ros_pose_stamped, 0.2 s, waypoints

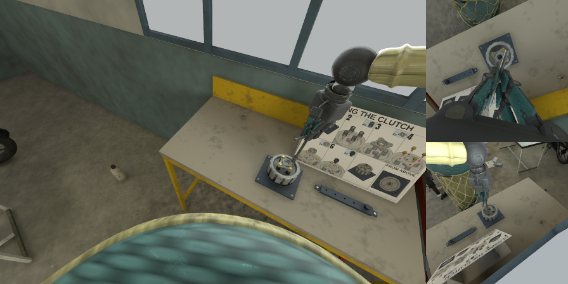R 575 -247 281, -1 1 -100, 87 49 0, 8. Base. Camera 126 11 728, 63 10 -77, 16 -99 0
pose: {position: {x: 0.5750, y: -0.2472, z: 0.2814}, orientation: {x: -0.507, y: -0.862, z: -0.005, w: 0.006}}
gripper: {position: 0.0080}
base: {forward: 0.0000, left: 0.0000, turn_left: 0.000}

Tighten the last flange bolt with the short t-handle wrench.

pose: {position: {x: 0.5752, y: -0.2478, z: 0.2821}, orientation: {x: -0.684, y: -0.729, z: -0.006, w: -0.001}}
gripper: {position: 0.0000}
